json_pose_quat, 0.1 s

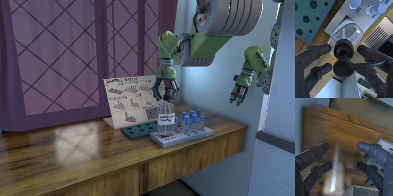R 357 -350 921, 18 9 -98, -39 92 1, 41, tips 19 -29 146, 18 29 147, -18 29 146, -18 -29 146. L 418 82 973, 0 0 -100, -79 -61 0, 40, tips 18 28 146, 18 -28 146, -18 -28 147, -18 28 146. Base. Camera -331 592 1206, 85 -47 -25, -48 -88 1
{"right": {"position": [0.357, -0.350, 0.921], "rotation": [0.097, -0.199, 0.975, 0.024], "gripper": 0.041, "thumb": [0.019, -0.029, 0.146], "index": [0.018, 0.029, 0.147], "middle": [-0.018, 0.029, 0.146], "ring": [-0.018, -0.029, 0.146]}, "left": {"position": [0.418, 0.082, 0.973], "rotation": [0.000, 0.898, -0.440, 0.001], "gripper": 0.040, "thumb": [0.018, 0.028, 0.146], "index": [0.018, -0.028, 0.146], "middle": [-0.018, -0.028, 0.147], "ring": [-0.018, 0.028, 0.146]}, "base": [0.000, 0.000, 0.000]}

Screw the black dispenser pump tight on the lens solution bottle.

{"right": {"thumb": [0.019, -0.028, 0.146], "index": [0.018, 0.028, 0.146]}, "left": {"position": [0.412, 0.076, 0.973], "rotation": [0.000, 0.973, -0.231, 0.001], "thumb": [0.018, 0.029, 0.146], "middle": [-0.018, -0.027, 0.146]}}
